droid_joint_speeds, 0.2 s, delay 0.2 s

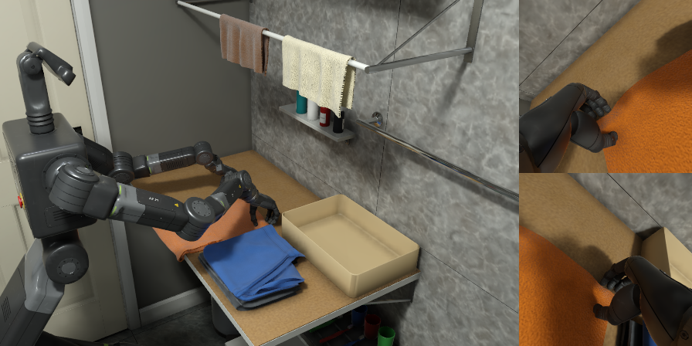R joints 60 10 -67 55 30 -58 49, 641 -67 816, -2 2 -100, 100 -1 -2, 35, tips 15 21 124, 21 71 125, 4 72 125, -13 72 122, -28 72 109. L joints 45 10 -29 61 15 -64 20, 641 164 816, -2 0 -100, -100 2 2, 36, tips 14 -21 124, 21 -71 126, 4 -72 125, -12 -72 121, -28 -73 109. Torso joints 331. Base. Camera -149 -1363 1806, 46 76 -46, 85 -52 -1

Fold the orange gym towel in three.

[-0.02, 0.03, 0.00, 0.08, -0.02, -0.03, 0.03, 0.79, -0.002, 0.011, 0.000, 0.000, -0.016, 0.000, 0.000, -0.025, 0.000, 0.000, -0.016, 0.000, 0.000, -0.016, 0.000, -0.04, 0.02, 0.00, 0.08, -0.01, -0.03, 0.02, 0.77, -0.001, -0.016, 0.000, 0.000, 0.013, 0.000, 0.000, 0.019, 0.000, 0.000, 0.017, 0.000, -0.002, 0.022, 0.000, 0.000, 0.000, 0.000, 0.00]
